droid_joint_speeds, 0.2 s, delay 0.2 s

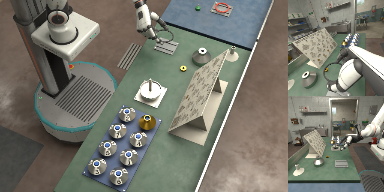R joints -44 11 123 124 -65 20, 602 230 164, 68 21 -70, 30 -95 1, 59, tips 21 10 177, 22 119 178, 9 62 101, -14 57 90, -30 56 81. Torso joints 521. Base. Camera 1324 -981 1671, -32 45 -83, 83 55 -2

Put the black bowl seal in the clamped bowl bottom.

[0.46, -0.02, 0.03, -0.17, 0.17, -0.07, 0.58, 0.000, 0.000, 0.000, 0.000, 0.000, 0.000, 0.000, 0.000, 0.000, 0.001, -0.001, 0.005, 0.000, 0.000, 0.000, 0.000, 0.000, 0.000, 0.00]
